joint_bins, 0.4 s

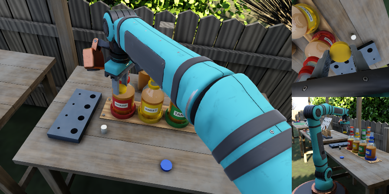R joints -16 -14 112 1 83 -36, 490 125 239, 0 1 -100, -79 62 1, 43. Camera -23 169 691, 70 -19 -69, -18 -98 9

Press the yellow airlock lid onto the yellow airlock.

163 135 103 128 146 93 72
